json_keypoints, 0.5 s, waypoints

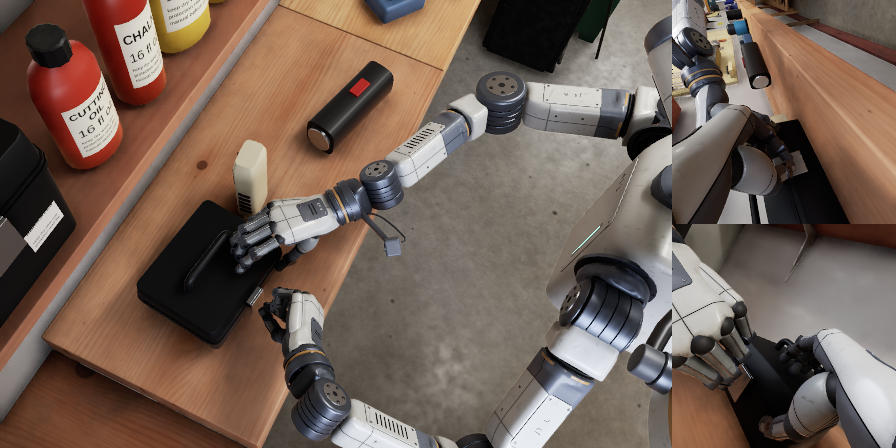R 511 305 78, 33 57 -75, 48 59 65, 64, tips 15 6 124, 21 88 126, 2 81 125, -12 89 122, -27 90 109. L 470 356 49, 85 -2 -53, 3 100 0, 0, tips 15 -43 122, 17 -53 123, 6 -44 70, -10 -40 62, -21 -39 56. Camera 276 623 981, 17 -43 -89, -86 -50 8
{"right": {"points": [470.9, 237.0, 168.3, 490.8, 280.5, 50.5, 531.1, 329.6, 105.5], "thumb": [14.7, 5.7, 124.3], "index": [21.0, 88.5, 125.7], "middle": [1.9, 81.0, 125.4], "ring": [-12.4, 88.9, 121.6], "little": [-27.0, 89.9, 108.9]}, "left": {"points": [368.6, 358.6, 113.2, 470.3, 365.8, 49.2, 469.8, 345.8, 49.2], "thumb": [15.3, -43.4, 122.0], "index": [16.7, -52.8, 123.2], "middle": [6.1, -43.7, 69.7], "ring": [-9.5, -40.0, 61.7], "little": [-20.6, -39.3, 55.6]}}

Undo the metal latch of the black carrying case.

{"right": {"points": [473.8, 236.4, 156.4, 490.7, 279.3, 39.9, 528.5, 322.5, 83.7], "thumb": [15.1, 6.6, 124.8], "index": [21.0, 87.6, 124.9], "middle": [3.8, 79.3, 124.6], "ring": [-12.3, 89.1, 121.6], "little": [-27.3, 90.6, 108.8]}, "left": {"points": [368.7, 356.8, 121.0, 470.7, 377.6, 56.9, 469.4, 330.6, 56.9], "thumb": [14.5, -17.6, 123.9], "index": [14.9, -75.9, 125.2], "middle": [6.1, -43.6, 73.7], "ring": [-9.5, -39.8, 65.4], "little": [-21.6, -39.4, 59.7]}}
